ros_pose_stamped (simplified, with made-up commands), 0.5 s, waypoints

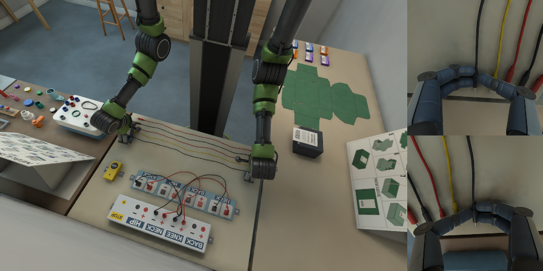R 295 -306 -1, -1 0 -100, 100 0 -1, 5, tips 0 -12 127, 12 10 130, -12 11 130. L 302 282 1, 0 0 -100, -100 1 0, 4, tips 0 12 127, 12 -9 130, -12 -10 130. Base. Camera 664 124 810, -52 -10 -85, -28 96 6
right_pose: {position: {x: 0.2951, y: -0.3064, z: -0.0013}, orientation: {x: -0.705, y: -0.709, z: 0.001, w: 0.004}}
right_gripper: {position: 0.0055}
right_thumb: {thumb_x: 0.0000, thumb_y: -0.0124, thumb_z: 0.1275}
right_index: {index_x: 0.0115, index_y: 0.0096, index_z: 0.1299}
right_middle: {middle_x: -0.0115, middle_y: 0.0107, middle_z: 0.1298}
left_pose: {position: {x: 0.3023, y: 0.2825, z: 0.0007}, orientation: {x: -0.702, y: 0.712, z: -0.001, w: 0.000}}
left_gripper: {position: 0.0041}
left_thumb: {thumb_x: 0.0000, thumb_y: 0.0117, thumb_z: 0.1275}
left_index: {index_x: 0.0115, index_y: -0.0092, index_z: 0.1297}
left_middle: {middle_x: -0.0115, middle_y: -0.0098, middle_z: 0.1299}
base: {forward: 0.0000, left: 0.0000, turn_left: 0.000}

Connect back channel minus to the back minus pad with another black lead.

right_pose: {position: {x: 0.2949, y: -0.3059, z: 0.0266}, orientation: {x: -0.705, y: -0.709, z: 0.000, w: 0.004}}
right_gripper: {position: 0.0000}
right_thumb: {thumb_x: 0.0000, thumb_y: -0.0081, thumb_z: 0.1257}
right_index: {index_x: 0.0115, index_y: 0.0071, index_z: 0.1284}
right_middle: {middle_x: -0.0115, middle_y: 0.0077, middle_z: 0.1283}
left_pose: {position: {x: 0.3013, y: 0.2818, z: 0.0269}, orientation: {x: -0.702, y: 0.712, z: -0.001, w: 0.000}}
left_gripper: {position: 0.0000}
left_thumb: {thumb_x: 0.0000, thumb_y: 0.0092, thumb_z: 0.1264}
left_index: {index_x: 0.0115, index_y: -0.0068, index_z: 0.1288}
left_middle: {middle_x: -0.0115, middle_y: -0.0068, middle_z: 0.1289}
base: {forward: -0.0002, left: 0.0001, turn_left: 0.000}
